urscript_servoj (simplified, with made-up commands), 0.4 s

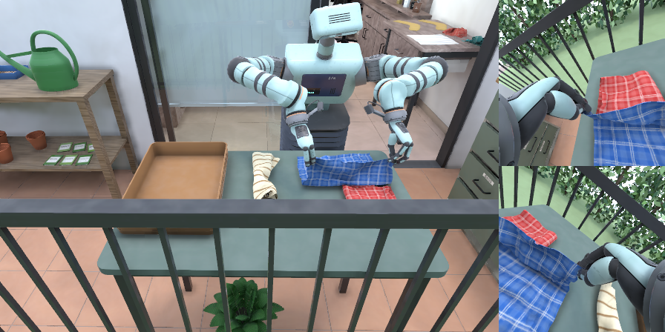R joints 123 55 -91 72 -107 60 -146, 749 -122 917, 4 22 -97, 100 4 5, 0, tips 12 46 99, 19 43 104, 3 43 103. L joints 123 50 -87 77 96 -89 126, 738 120 916, 18 -24 -95, -80 -60 0, 0, tips 11 -47 99, 17 -35 101, 3 -44 104. Torso joints 83. Base. Camera 1523 -262 1468, -81 -4 -59, -4 100 -2
right: servoj([2.1515, 0.9639, -1.5958, 1.2578, -1.8611, 1.0484, -2.5395])
right: rq_move(255)
right: set_thumb([0.012, 0.046, 0.099])
right: set_index([0.019, 0.043, 0.104])
right: set_middle([0.003, 0.043, 0.103])
left: servoj([2.1430, 0.8795, -1.5156, 1.3446, 1.6679, -1.5536, 2.2051])
left: rq_move(255)
left: set_thumb([0.011, -0.047, 0.099])
left: set_index([0.017, -0.035, 0.101])
left: set_middle([0.003, -0.044, 0.104])
set_torso([0.083])
set_base([0.000, 0.000, 0.0000])

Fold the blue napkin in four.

right: servoj([2.1269, 1.0520, -1.5887, 1.4324, -1.9270, 0.9742, -2.4307])
right: set_thumb([0.017, 0.062, 0.089])
right: set_index([0.016, 0.026, 0.095])
right: set_middle([0.004, 0.037, 0.100])
left: servoj([2.1592, 0.9284, -1.5514, 1.4946, 1.6787, -1.6027, 2.3670])
left: set_thumb([0.017, -0.062, 0.089])
left: set_index([0.016, -0.027, 0.095])
left: set_middle([0.004, -0.037, 0.100])
